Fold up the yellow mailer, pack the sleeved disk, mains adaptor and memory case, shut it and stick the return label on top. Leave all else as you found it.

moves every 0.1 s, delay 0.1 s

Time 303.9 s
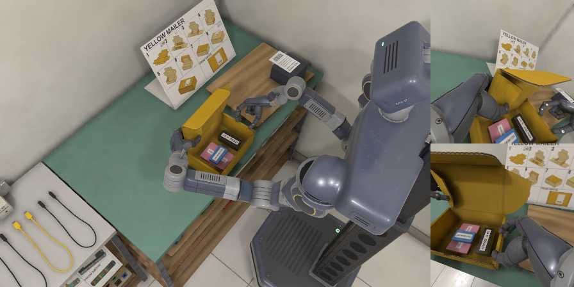C558 R530792458466582453425507566045t518519624i524579625m507579625r490541564l479540558e629782430 L483778434562547562570502428034t515467623i521407628m504430625r488420622l472416609e542774373

Lt501493498i500500499l500501500
L501500499t501493498i500499499m500504499
Li500499499
Lt501494498i500498499m500505499r500501500
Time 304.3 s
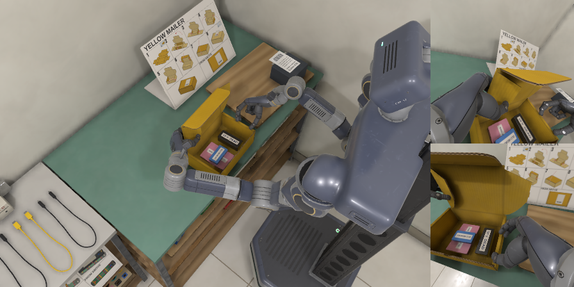C558 R530792458466582453426507566047t517517624i524579625m507579625r490541564l479540558e629782430 L483778434562547562570502428025t515463622i520414629m504431624r488421622l472418609e542774373

Lt501493498i500498499m500505499r500502500
Li500498498m500506498l500501500
R502505497500500499500 Lt500493497i500499498m500506498r500502500
R502508496500500498500 L500499498500499499500t500493497i500501498m500506498l500501500
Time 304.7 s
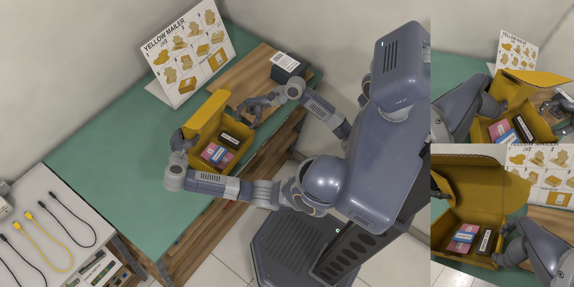C558 R530792458466582453426507566047t517517624i524579625m507579625r490541564l479540558e629782430 L483778434562547562570502428020t516460621i520416629m504433624r488422622l472418609e542774373

R502508496 Lt500492497i500502499m500507498r500503499l500502500
R502508497499499498500 L499500498501498499500t501492497i500504499m500508497r500504499l500503500
R501508497 Lt501492497i500504499m501509497l500503500
Lt501491497i500505499m501510497r500503500l500504500
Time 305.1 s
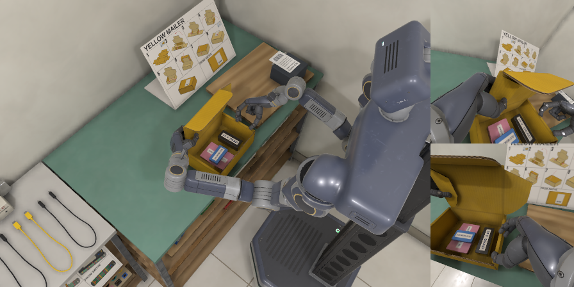C558 R530792457466581453426507566047t518518624i525580625m507579625r490541564l479540558e629782429 L483778434562546563571502429013t516455619i520419627m504435624r488426621l472421609e542774373

Lt500487496i500507499m501514497l500506500
Lt500486495i500507499m500514496r500502500
Lt501483493i500506498m500517494r500503500l501505500
Lt501481492i500506499m500519493l501505500
